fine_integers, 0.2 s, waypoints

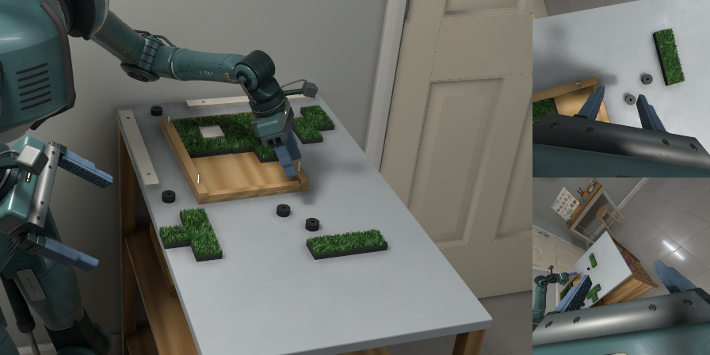R 332 -337 368, 70 40 -59, 18 -90 -40, 110. L 481 324 102, 43 2 -90, 5 -100 -1, 57. Base. Camera 684 -1178 1001, -14 84 -53, 98 21 7
33167,-33670,36791,-24626,-3,-10795,11000,48127,32434,10179,-30489,-680,-6875,5686,0,0,0

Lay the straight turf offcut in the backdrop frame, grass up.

33207,-33694,36767,-24626,-1,-10790,11000,50707,29498,9579,-30192,-2258,-6803,7144,8,2,-2
